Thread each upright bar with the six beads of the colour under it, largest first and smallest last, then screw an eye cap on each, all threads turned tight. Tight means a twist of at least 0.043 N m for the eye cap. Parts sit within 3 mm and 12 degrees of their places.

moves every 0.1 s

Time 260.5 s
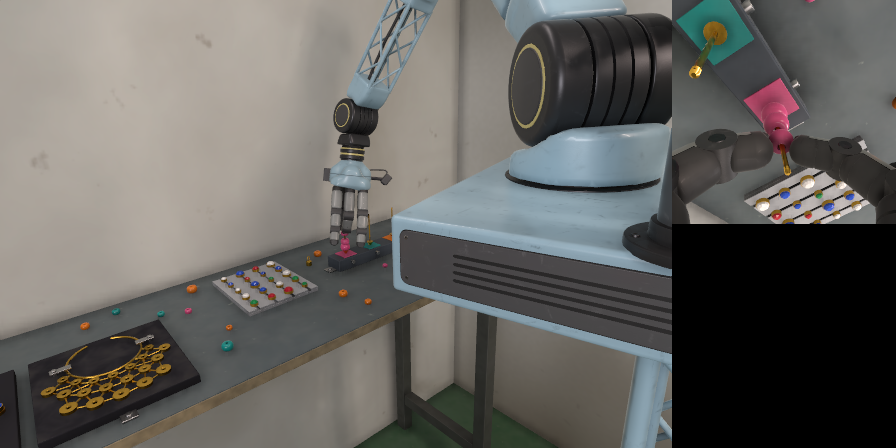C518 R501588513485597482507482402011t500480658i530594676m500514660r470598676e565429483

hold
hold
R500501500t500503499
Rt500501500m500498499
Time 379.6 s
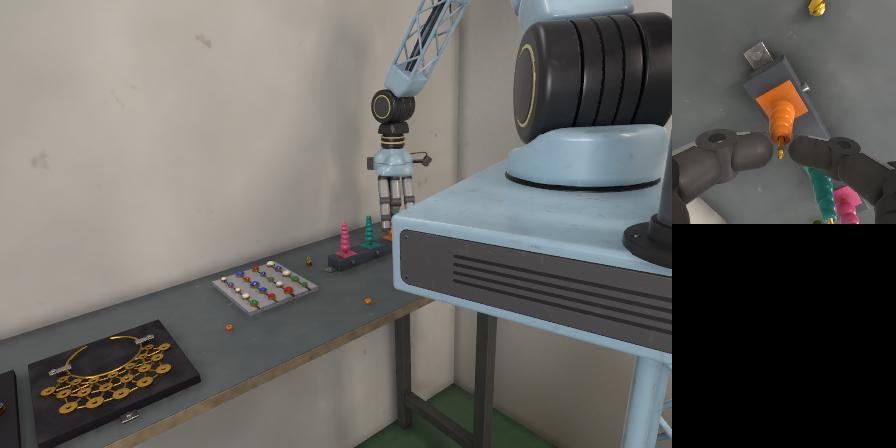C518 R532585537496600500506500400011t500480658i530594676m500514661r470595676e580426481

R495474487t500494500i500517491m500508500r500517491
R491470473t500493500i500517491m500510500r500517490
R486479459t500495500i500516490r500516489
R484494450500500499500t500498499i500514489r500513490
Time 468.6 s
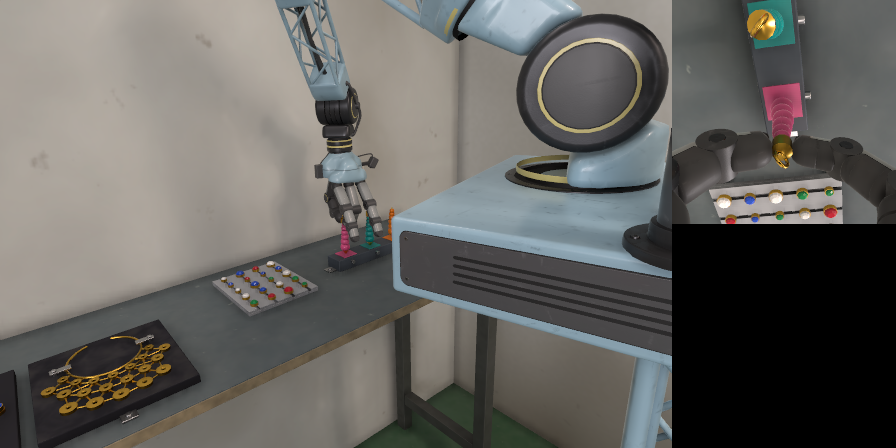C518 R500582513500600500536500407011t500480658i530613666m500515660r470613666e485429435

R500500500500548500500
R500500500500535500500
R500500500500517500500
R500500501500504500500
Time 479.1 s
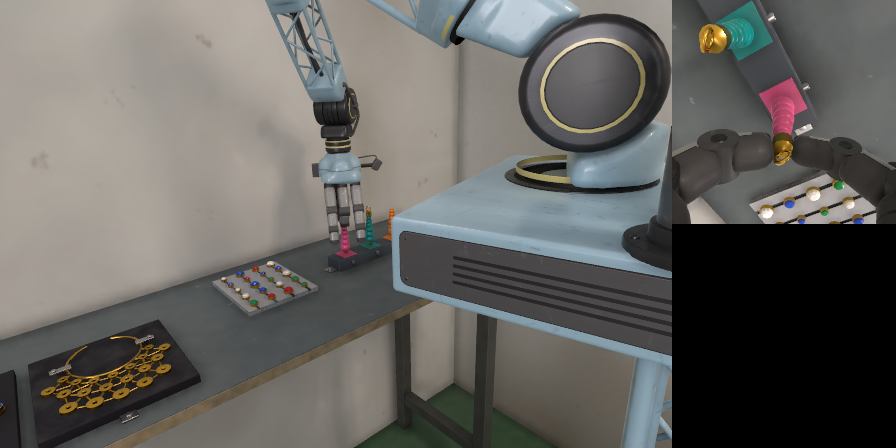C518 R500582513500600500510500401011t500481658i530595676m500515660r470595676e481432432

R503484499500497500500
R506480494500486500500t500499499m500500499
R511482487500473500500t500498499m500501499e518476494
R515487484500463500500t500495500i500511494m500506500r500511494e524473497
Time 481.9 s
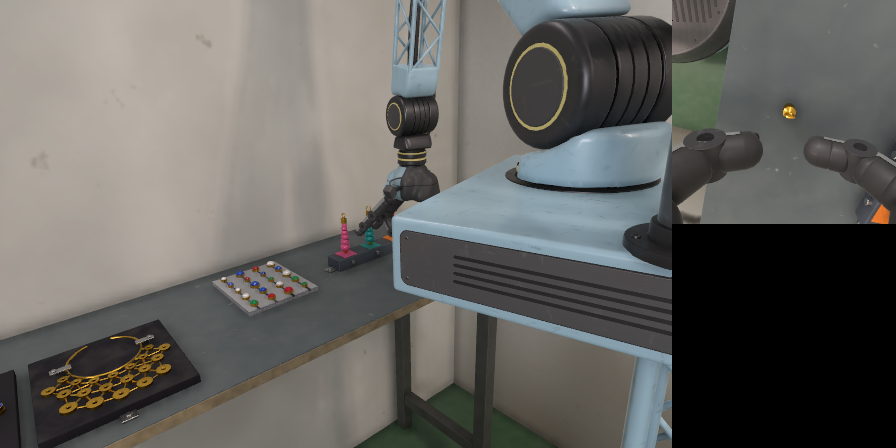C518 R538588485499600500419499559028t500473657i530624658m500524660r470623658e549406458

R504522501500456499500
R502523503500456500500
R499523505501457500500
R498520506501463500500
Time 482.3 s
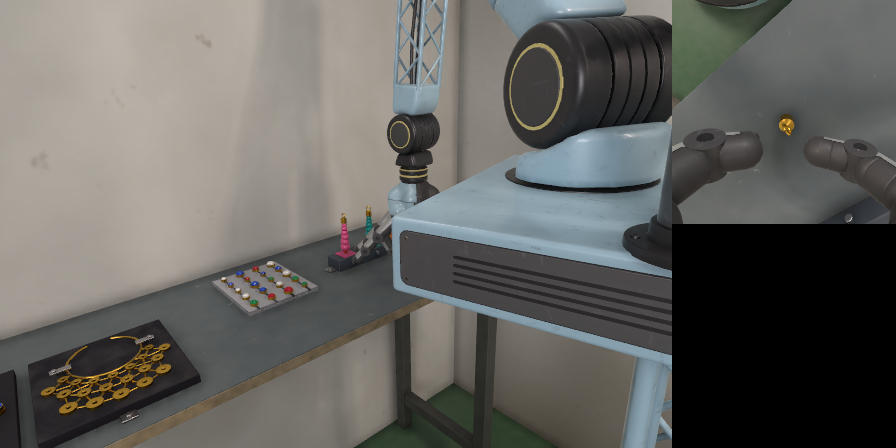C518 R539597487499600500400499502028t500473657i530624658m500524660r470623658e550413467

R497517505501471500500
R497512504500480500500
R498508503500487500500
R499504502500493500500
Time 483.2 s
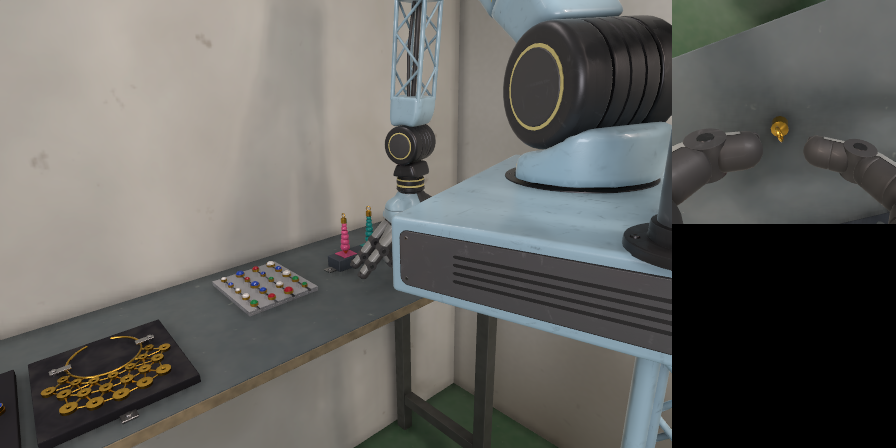C518 R537602488500600500403499474028t500473657i530624658m500524660r470623658e548419472

R501521501t500505500m500495500
R500524501m500495500
R500516501501500499500t500504500m500495500
R500507500m500495500
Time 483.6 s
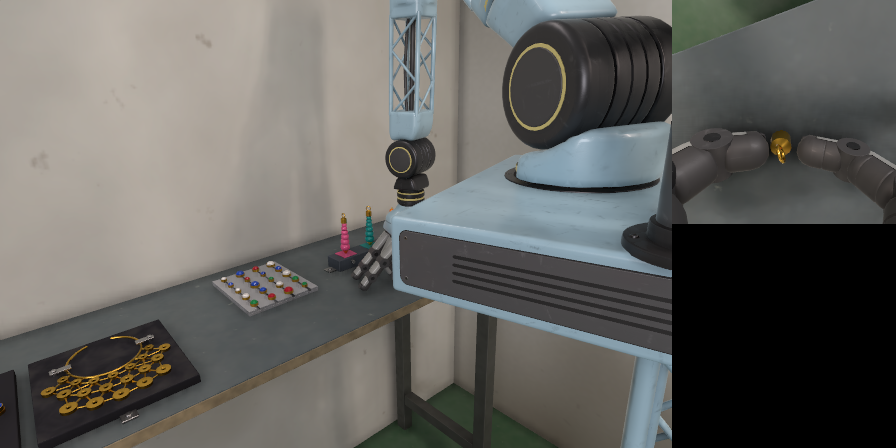C518 R538610489500600500403500475018t500478658i530624658m500519660r470623658e543425477

Rt500503500m500495500
Rt500503500m500495500
Rt500504500m500495500
Rt500499500m500499500
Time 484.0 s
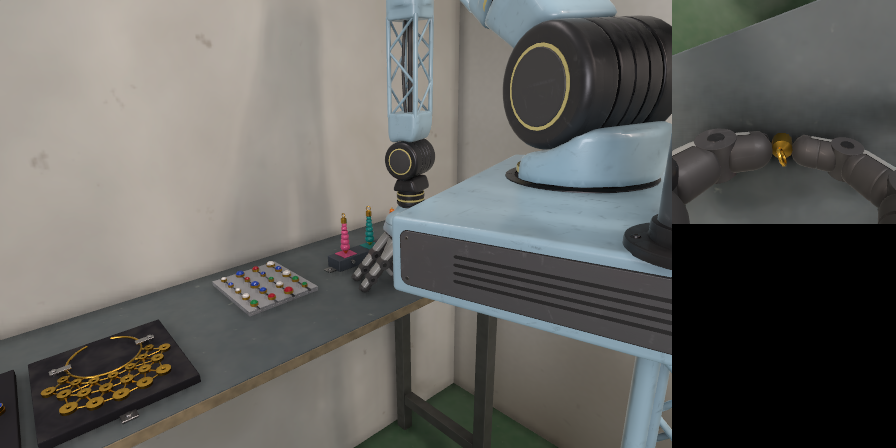C518 R538610489500600500403500474012t500480658i530624657m500515660r470623658e542425476

Rt500501499i500499501m500498498r500500499
Rt500502498i500494505m500495497r500496503
R500497501500499500500i500493506r500492506
R500489501500497500500t500503499i500493506r500492507
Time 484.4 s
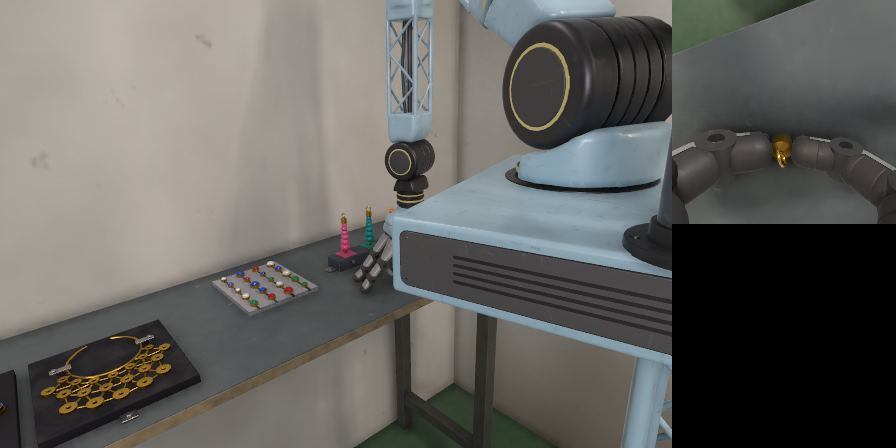C518 R537610489500600500403500474011t500480657i530620661m500514659r470618662e542425476

R501480508500490500500i500492506r500492506
R500473518500478500500i500492506r500496503
R499471527500469500500i500492506r500497502
R499472529500465500500i500492505m500495498r500496503
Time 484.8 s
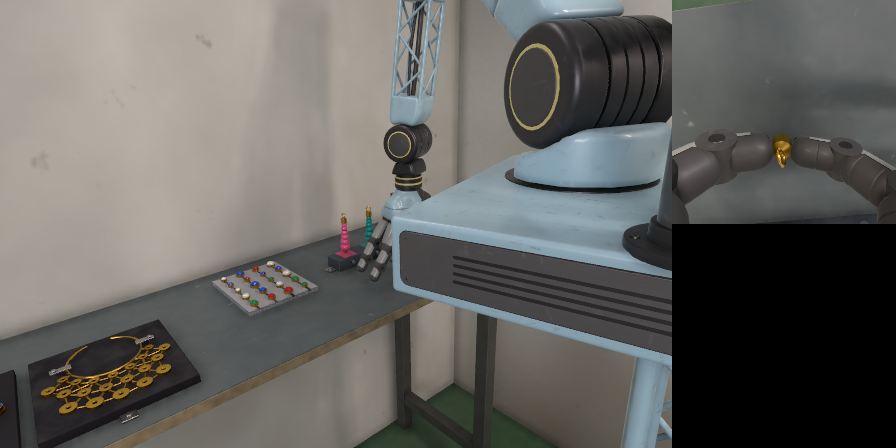C518 R537600494500600500414500450011t500480657i530612668m500514659r470610669e555418473

R498474530500463500500t500503499r500498501
R498475530500461500500i500497502r500498501
R499476531500460500500i500496502
R499477531500459500500i500495503r500497502
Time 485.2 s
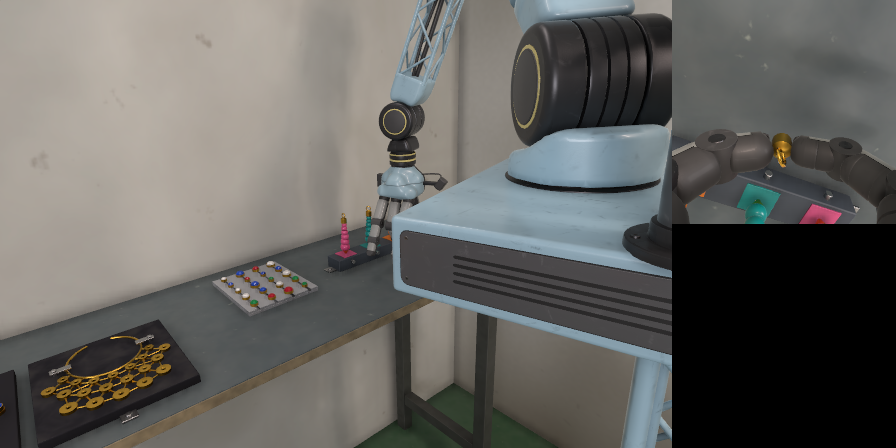C518 R536591505500600500446500416011t500480657i530606671m500514659r470607671e575417473

R498478531500459500500i500497502r500496502
R498478532500459500500i500497501m500495498
R498478533501459500500
R498478534501459500500i500499500r500496502
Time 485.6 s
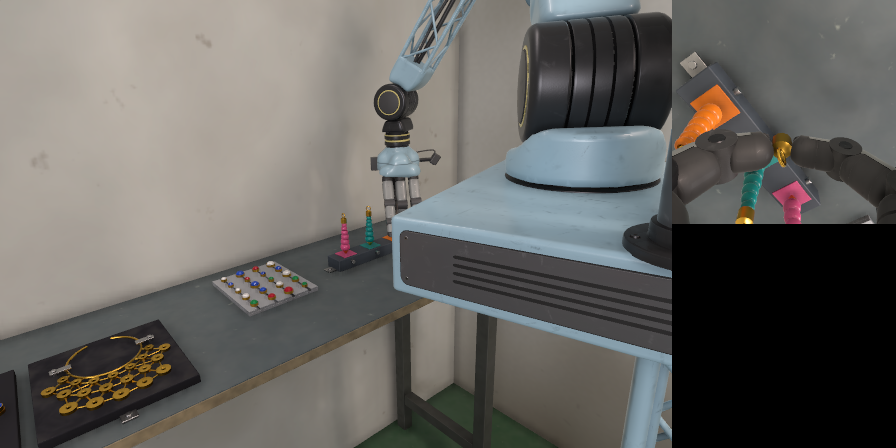C518 R535581519500600500507500400011t500480657i530600674m500514659r470603673e591421475

R497479536501459500500i500497501r500496502
R498483534500464500500i500496502r500496502
R498488531500471500500
R499496522500480500500i500496502r500497501
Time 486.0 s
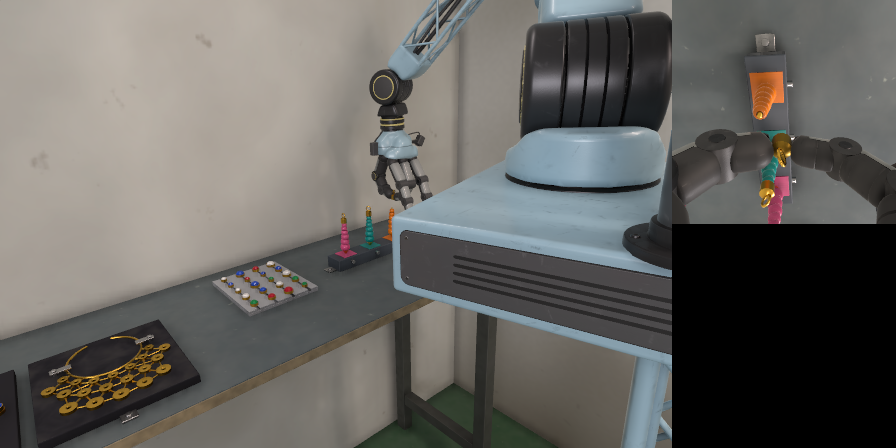C518 R533574533500600500555500416011t500480657i530597675m500514659r470599675e600428478

R498502514500487500500
R500504506501494500500r500497501
R500502502
hold
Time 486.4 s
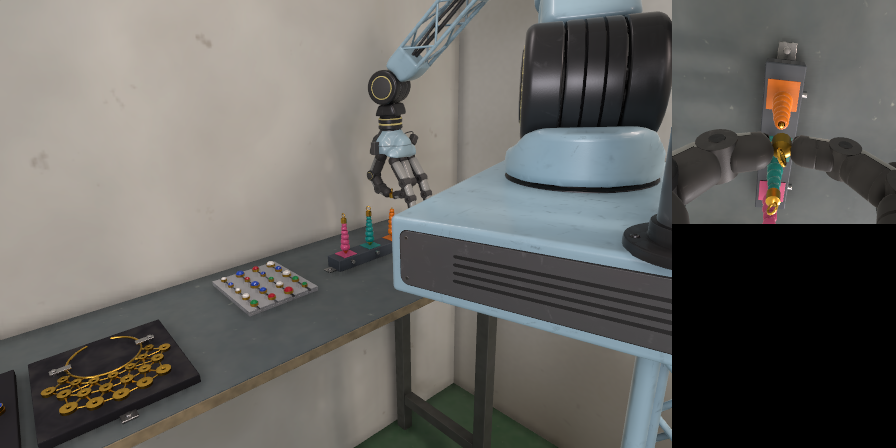C518 R533575537500600500564500423011t500480657i530595677m500514659r470596676e601431480

hold
hold
R499509499
R498516499i500502499m500496499r500501499
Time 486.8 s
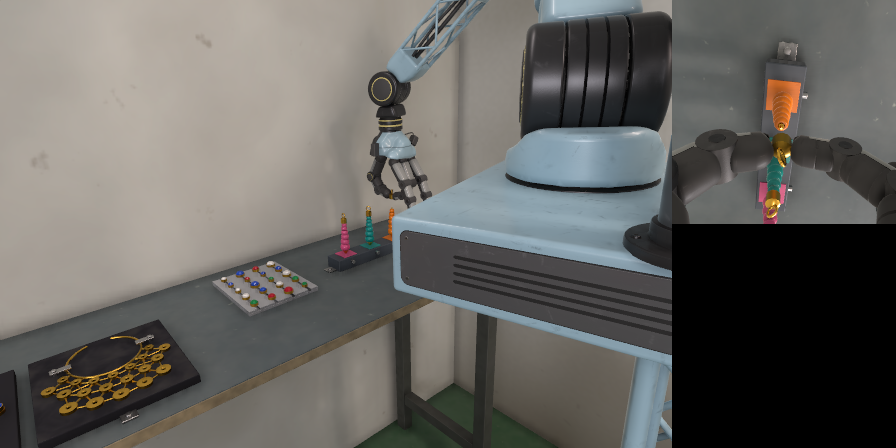C518 R533577536500600501564500423011t500480657i530595677m500514659r470596676e601431480

R498517500t500502499i500505497m500497499r500504498
R499511501t500502500i500508496r500507497
R500506500i500508495r500508496
R500504499i500508496r500507496
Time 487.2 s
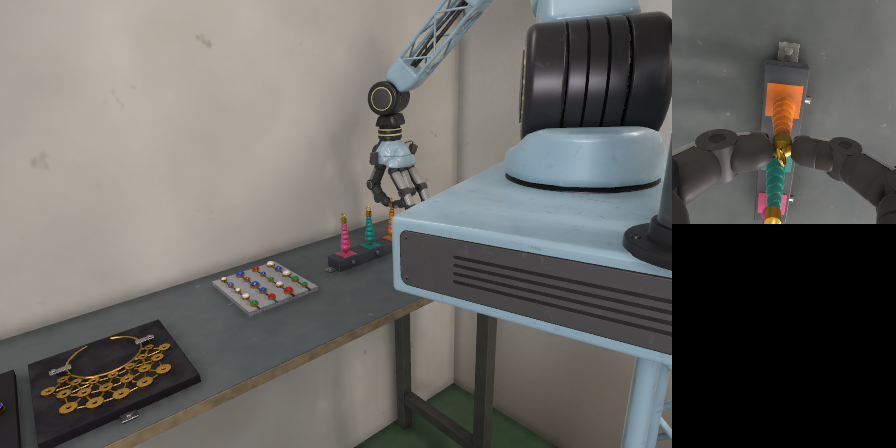C518 R532581537500600501564500423011t500480658i530601673m500514660r470602673e599434483

R500503500i500506496m500497499r500506496
R500502500i500506497r500506497
R500502500t500501499r500505497
Ri500504498
hold
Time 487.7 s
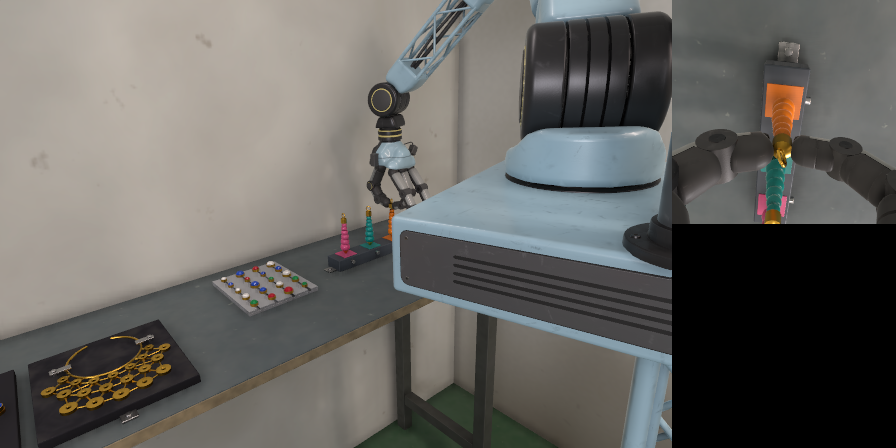C518 R532582537500600501564500423011t500480657i530611668m500514660r470610668e599434483

Rr500502499
Ri500501499
R500501500500504500500
R500502500499511501500i500501499
R499502501499524501500
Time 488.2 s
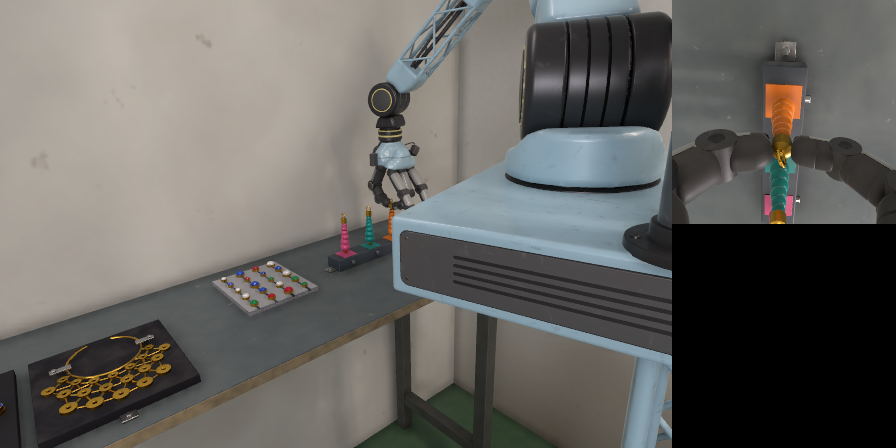C518 R532582536500600500556500417011t500480657i530611667m500514660r470612667e599434483

R499501501499537500500
R499501500500546500500e478488498
R499500501500550500500
R499500501500552500500
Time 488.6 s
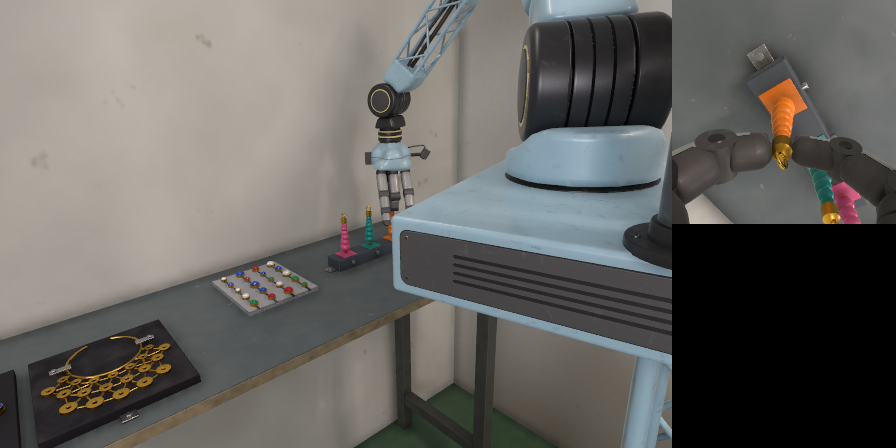C518 R532582537500600500496500400011t500480657i530612667m500515660r470612667e591430482

R499500501500553500500
R499500501500553500500m500497499r500501499
R500500501499553500500
R500500501499553500500
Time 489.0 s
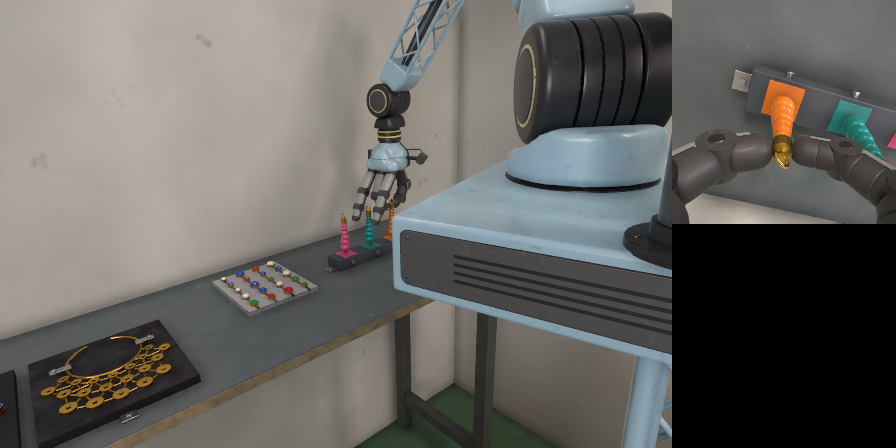C518 R532582537500600500429500429011t500480657i530612667m500515660r470612667e580424480

R500500501500554500500
R500500501500555500500
R500500501500556500500
R500500501499557500500
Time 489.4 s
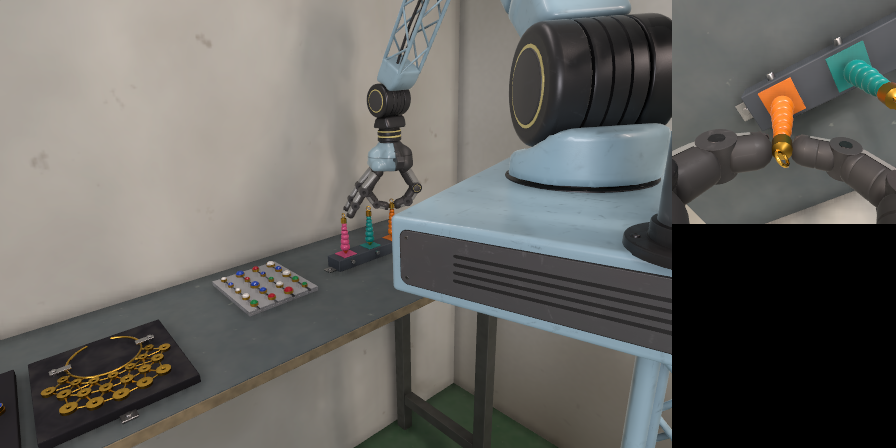C518 R532582538500600500400500499011t500480657i530612667m500515660r470613666e569421477

R500500500499558500500
R500500500499559500500e474496495
R500500500500559500500
R500500500500559500500
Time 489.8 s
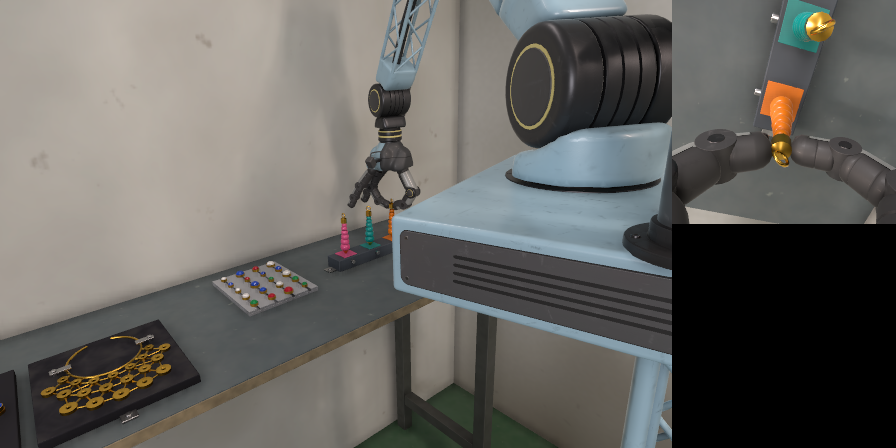C518 R532582538499600500432500573011t500480657i530612667m500514660r470613666e558419474

R500500499500559500500
R500500499499559499500
R500500499499559499500
R500500499500559500500
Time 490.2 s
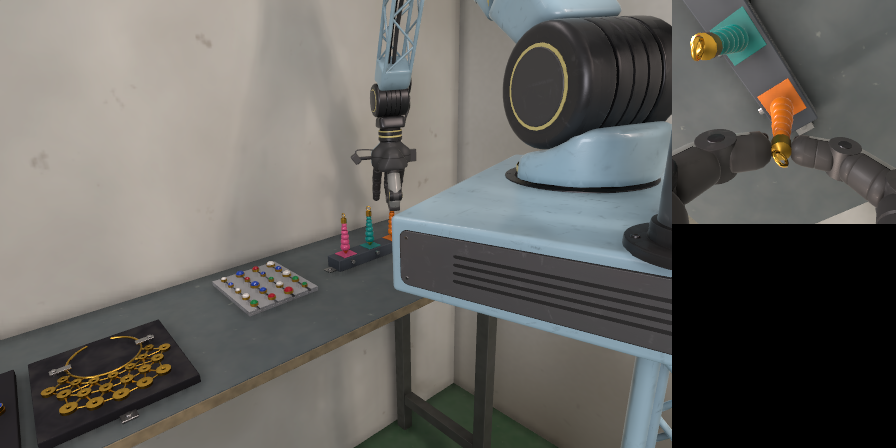C518 R533582538500600499508501600011t500480657i530612667m500514660r470613666e546419471

R500500499500559500500
R500500499500559500500
R499500500499558500500
R499500499500557500500
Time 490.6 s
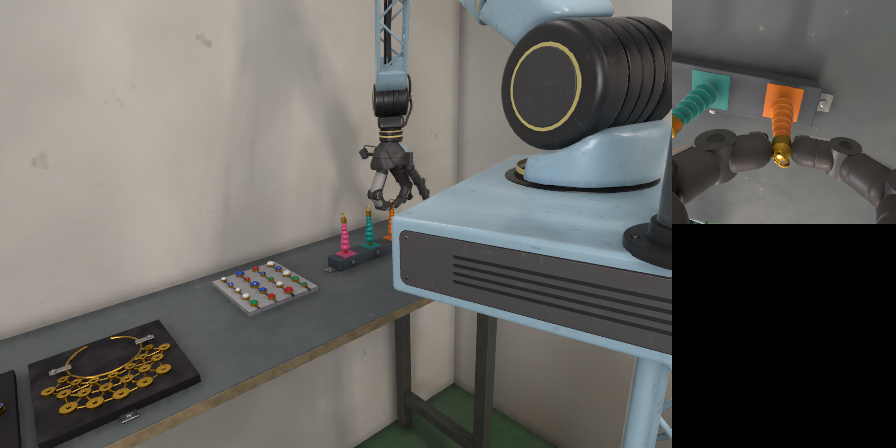C518 R533582537499600500578501562012t500480657i530612667m500514660r470613666e534420468

R499500499500557499500
R499501499499556499500
R499501499499556500500
R500500499500555500500t500501500e475508494
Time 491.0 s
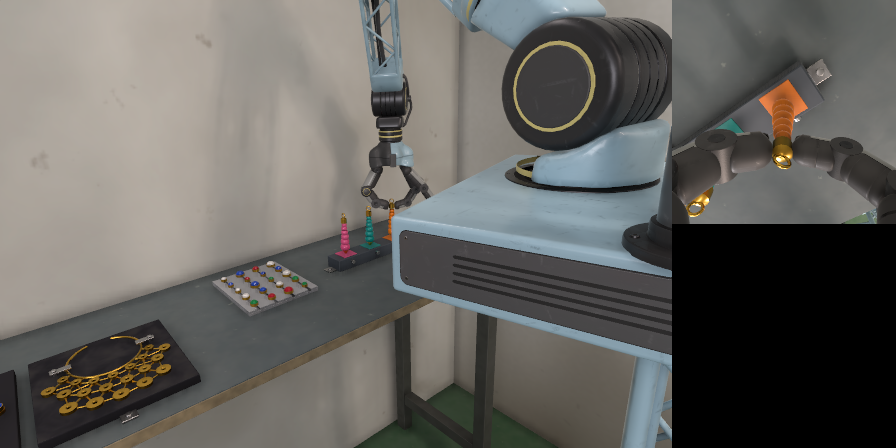C518 R533582537499600500599500488012t500480657i530612667m500515660r470613666e522423465

R499500499500554500500m500496498
R499501499500553500500
R499501499499554500500
R499500500499553499500
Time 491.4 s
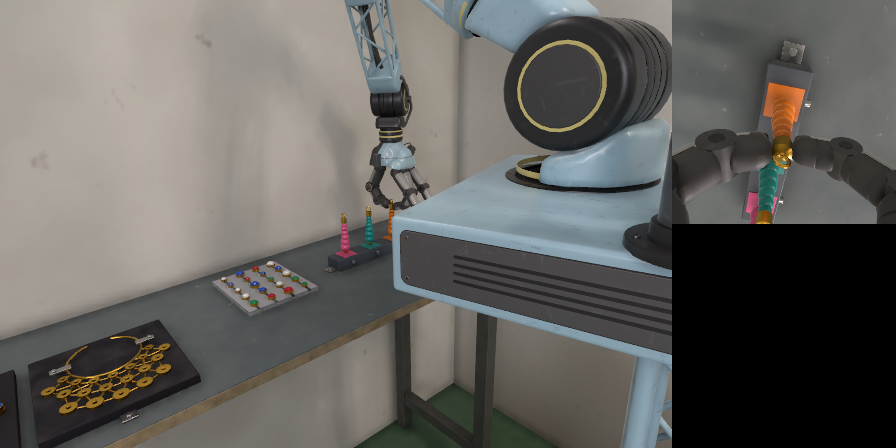C518 R533582537499600500571500430012t500480658i530612667m500515660r470613666e512426462

R499501500499552499500
R499501500500551499500
R499500500500550500500
R499500501500546500500
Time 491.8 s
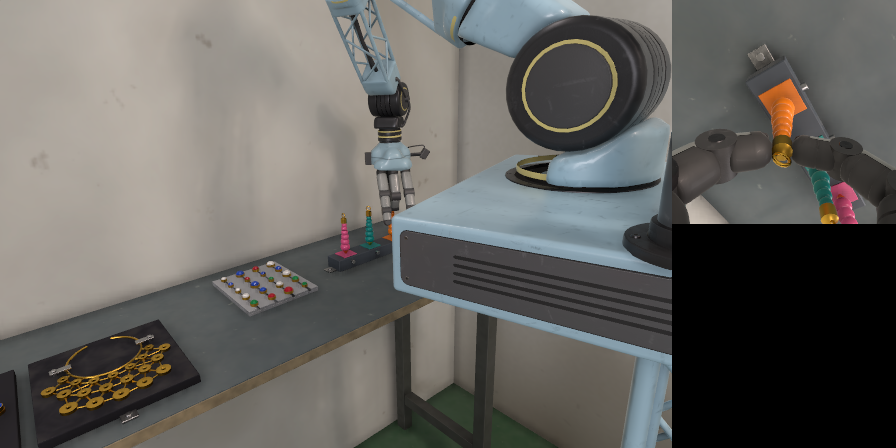C518 R532582537500600500498500400011t500480658i530612667m500515660r470613666e501433459

R499501501500530500500
hold
R501500500500502500500
hold
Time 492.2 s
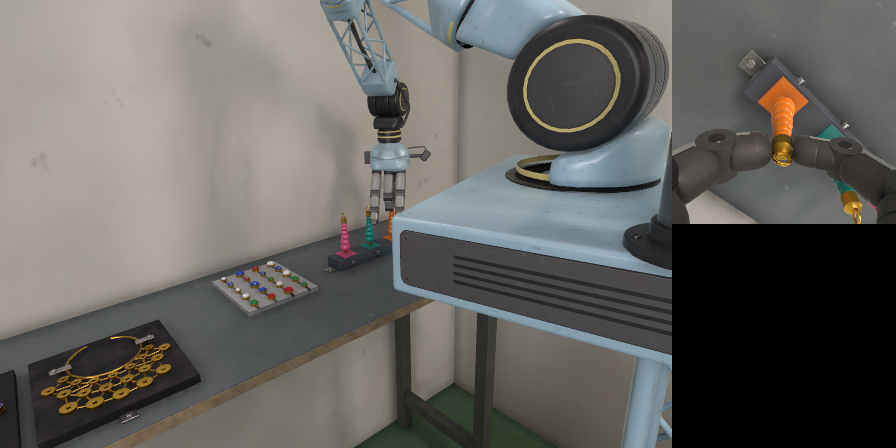C518 R532582537500600500480500402011t500480658i530612667m500515660r470613666e498435458

hold
R500500500500496500500m500498499
R500500500500490500500t500501500m500499500
R501500500500475500500t500499500m500501500
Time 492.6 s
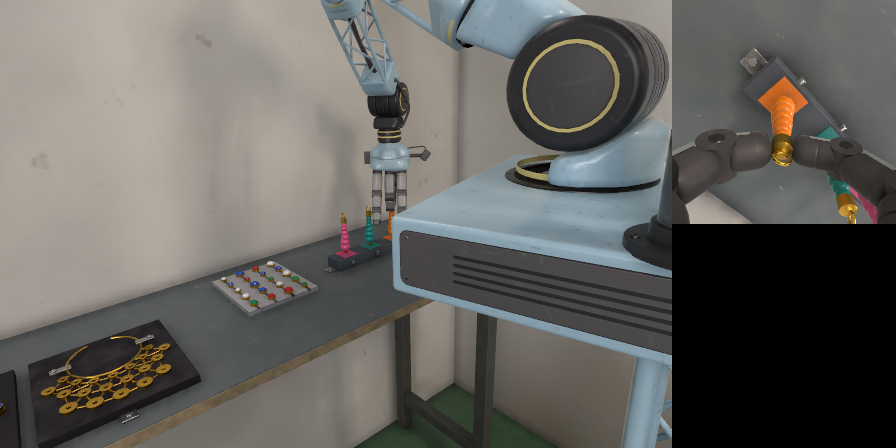C518 R532582537500600500489500401012t500480658i530612667m500515660r470613666e499434458

R501501500500461500500
R501500500500452500500t500498500m500501500
R501500500500449500500t500498500m500501500
R501500500500448500500t500496500m500504500
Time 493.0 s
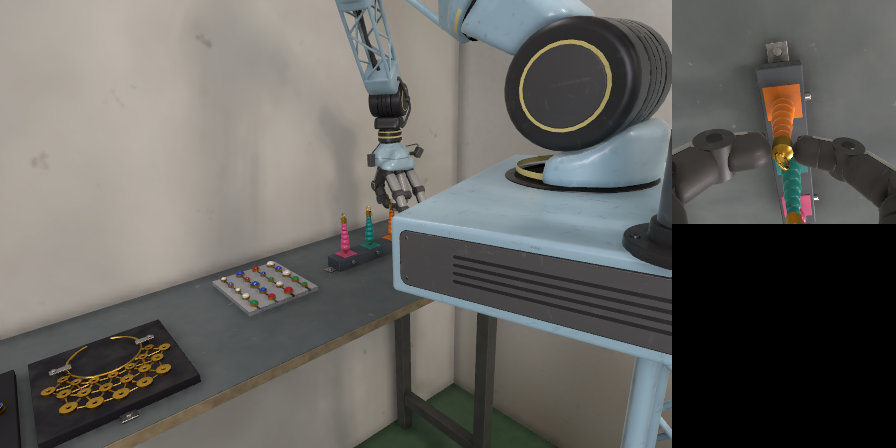C518 R532582537500600500545500410015t500478658i530612667m500516660r470613666e507429461

R500500500500447500500t500498500
R500499500500446500500i500501499r500501499
R500499500501446501500i500507495m500502500r500506496
R501499500500446501500i500509493r500509493
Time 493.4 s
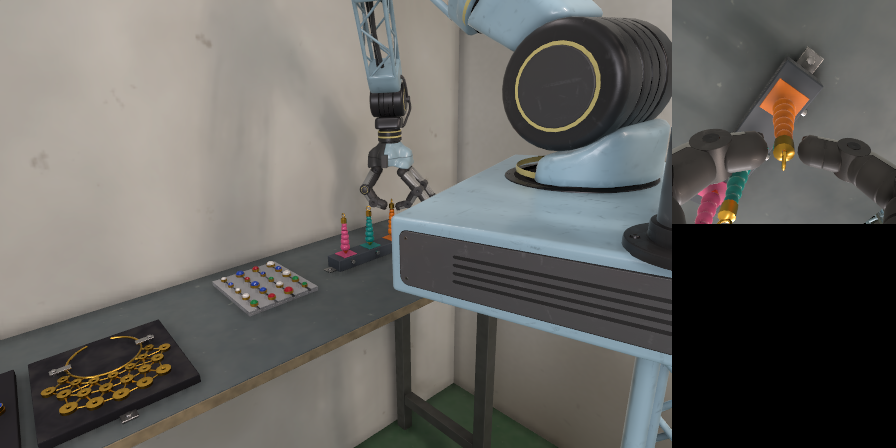C518 R533582537500600500597500474021t500476658i530615664m500520660r470616664e517424464

R501500501500445500500t500501500i500510493r500509493
R500500501500444500500i500507495r500506495
R500500500501444500500r500504497
R501499500501444500500i500502498
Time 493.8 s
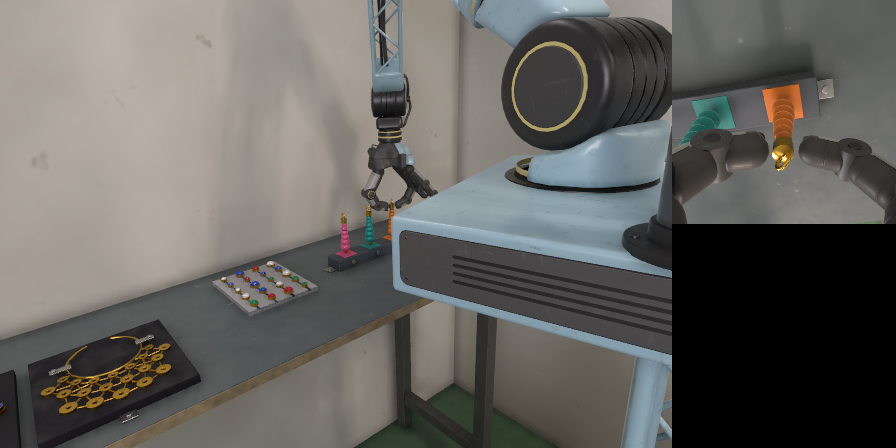C518 R533582537500600500587500550020t500477658i530623659m500521660r470624657e528421467

R500499501500444500500r500501499
R499500501500444500500
R500500501500444500500i500504497
R500499500500444501500r500503497
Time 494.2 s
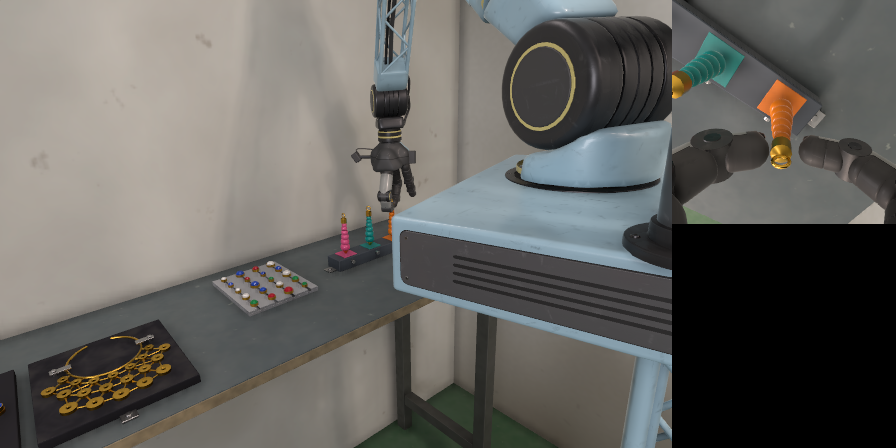C518 R533582538500600500526500597020t500477658i530623658m500521660r470622660e539419470

R499499500500444500500i500502498
R499500500500444500500
R499501500500444500500
R500500500500444500500
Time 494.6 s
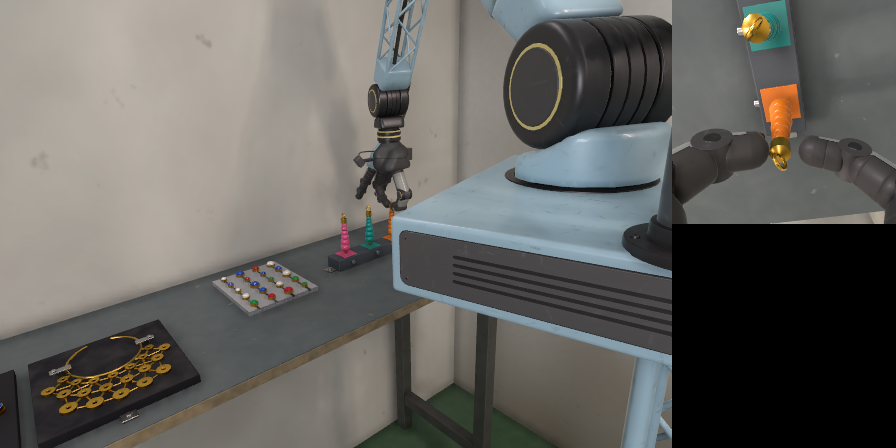C518 R532582538500600500458500591020t500477658i530625657m500521660r470622659e550419473

R500500500500444500500
R499500499500444500500
R499500499500444500500
R500500499500444500500e534505506
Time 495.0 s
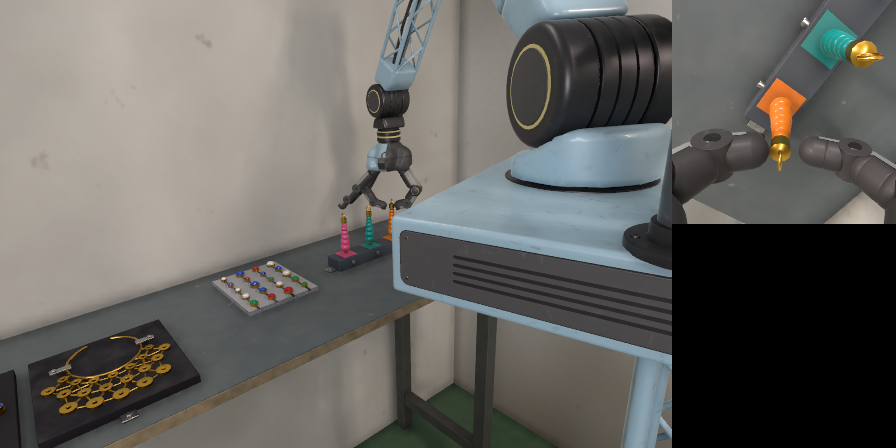C518 R532582537500600500403500525020t500477658i530625657m500521660r470622659e561420475

R500500499500444500500
R500500499500444500500
R500500499500444500500
R500500500500444500500
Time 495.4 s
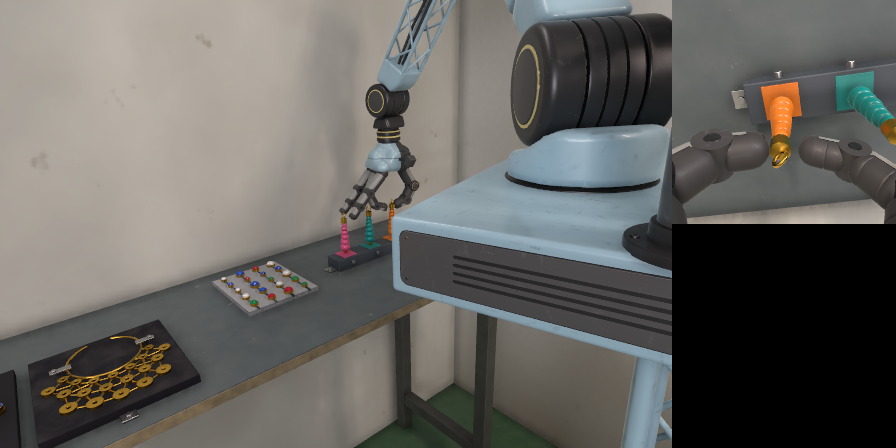C518 R532582537500600500414500449020t500477658i530625657m500521660r470622659e574422478

R501500499500445500500
R500500499500446501500
R500500499500446500500
R501500500500447500500
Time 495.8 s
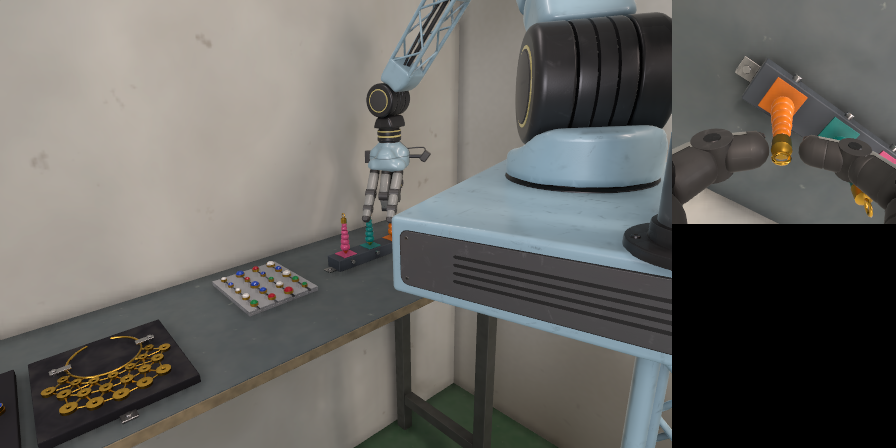C518 R532582537500600500474500403020t500477658i530625657m500521660r470622659e585427481

R501501500500448500500
R501500500500449500500
R500500499501449500500
R500500499501450500500e526516503
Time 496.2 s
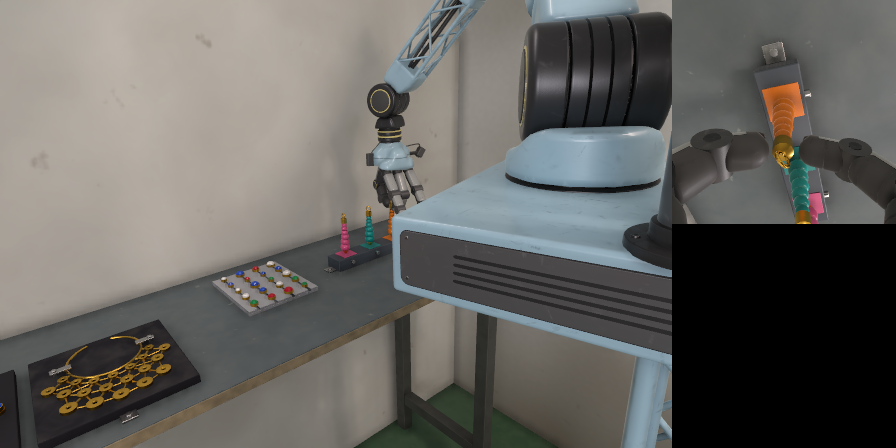C518 R532582537500600500544500410020t500477658i530625657m500521660r470622659e595432483

R500500500500463500500
R501500500500482500500
hold
hold
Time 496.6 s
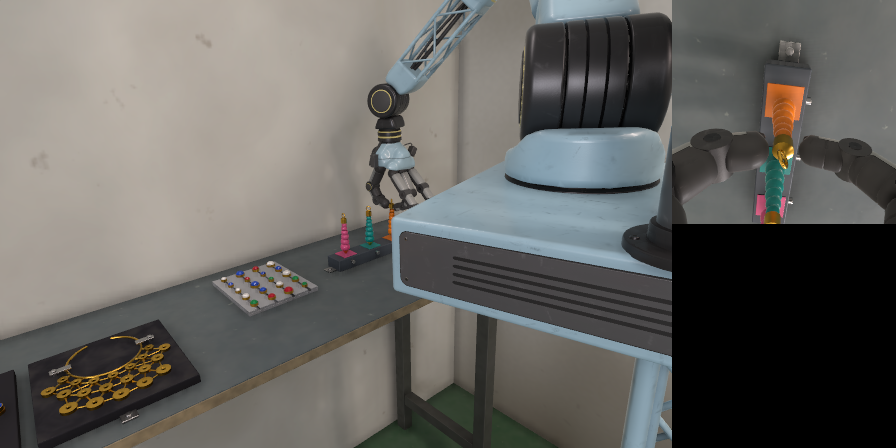C518 R532582537500600500565500424020t500477658i530625657m500521660r470622659e600435484

hold
R501500500499502501500t500502500m500498500r500502498
R500500500499503501500t500505500m500495500
R500500500500504500500m500495500
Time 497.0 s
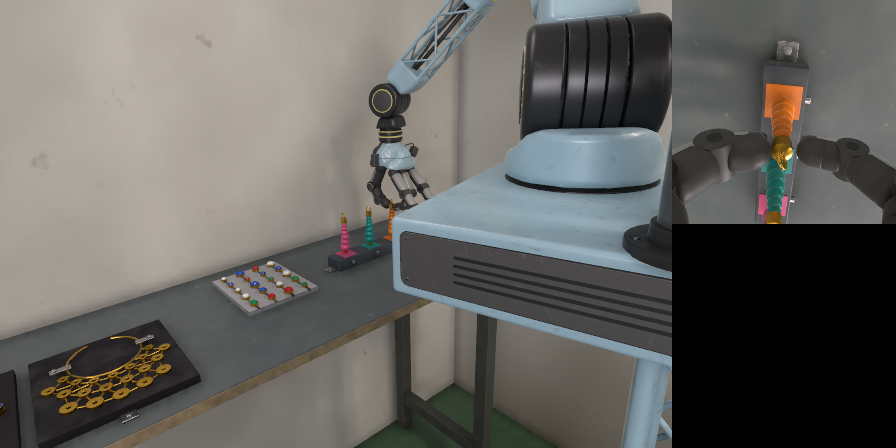C518 R532582537499600499563500422015t500479658i530625657m500518660r470622660e601436484

R500500500500504500500t500504500m500495500
R500500500500504500500t500498500m500495500
R501500500500505500500t500499500m500498499
R500500500500509500500t500500499i500495504m500498498r500500499
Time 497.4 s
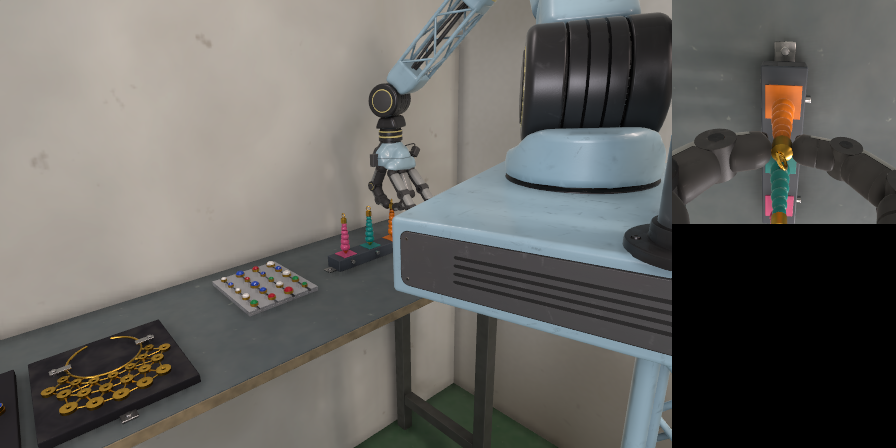C518 R532582537500600500557500418013t500479658i530624657m500515661r470621660e600435483

R499500500500515500500t500503499i500493506m500497498r500499501
R499500500500529500500i500493506r500498501
R499499500500542500500i500493505
R499499500500549500500i500495504r500499500
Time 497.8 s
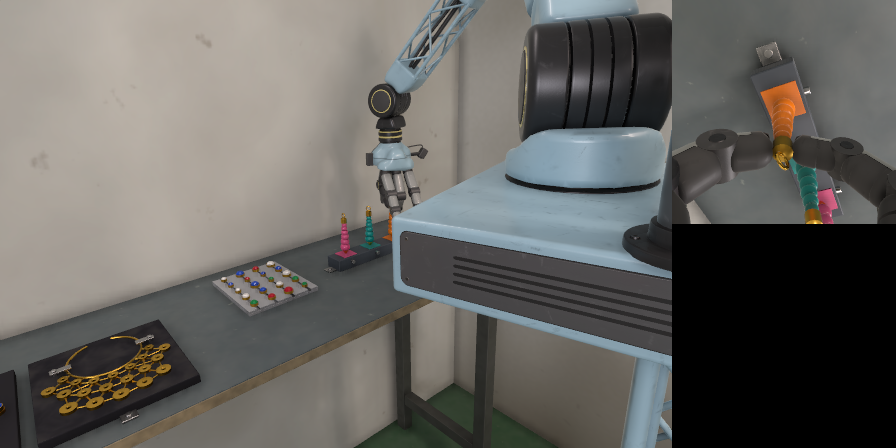C518 R532582537499600500516500401012t500480658i530616664m500515660r470618662e594431482

R499499500499551500500i500496503r500495504
R499499500499552500500
R499500501499553500500
R499500501500553500500
